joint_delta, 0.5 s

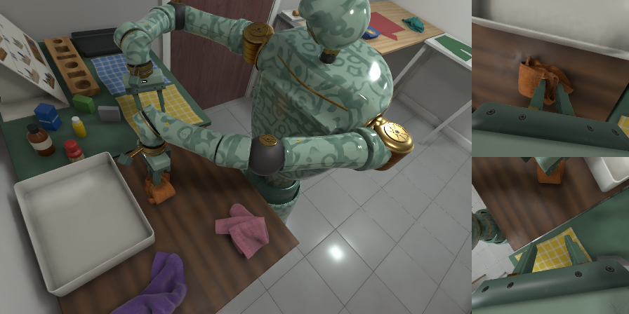R joints 84 70 -66 113 -113 107 -60, 450 -296 134, -5 30 -95, 93 -34 -16, 55. L joints 99 -23 -104 42 120 -101 95, 540 -121 41, 8 13 -99, -4 -99 -13, 20. Torso joints 229. Base. Camera 714 263 716, -51 -37 -78, -76 62 21

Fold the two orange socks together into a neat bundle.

R501495500501498500504551 L497508597526435496515509 B500500500
